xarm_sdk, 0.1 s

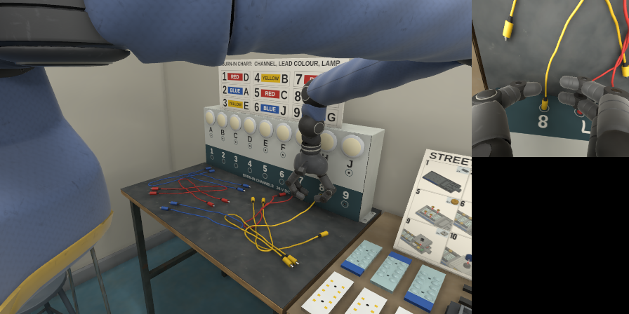R 731 -462 65, 12 -5 -99, 35 94 -1, 29, tips 0 -26 159, 15 25 160, -15 25 160. Base. Camera -148 -495 511, 89 31 -33, 32 -95 -1
arm.set_servo_cartesian([731.0, -462.2, 65.1, -179.5, 7.2, 159.8])
arm.set_gripper_position(162)
arm.move_thumb(0.0, -26.5, 158.7)
arm.move_index(15.2, 25.1, 160.0)
arm.move_middle(-15.2, 25.0, 159.9)
base.move(0.0, 0.0, 0.0)

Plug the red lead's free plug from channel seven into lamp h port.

arm.set_servo_cartesian([711.5, -415.9, 74.2, -179.2, 6.9, 156.8])
arm.set_gripper_position(167)
arm.move_thumb(0.0, -27.0, 158.8)
arm.move_index(15.2, 25.4, 160.0)
arm.move_middle(-15.2, 25.6, 159.9)
base.move(0.1, 0.1, 0.1)
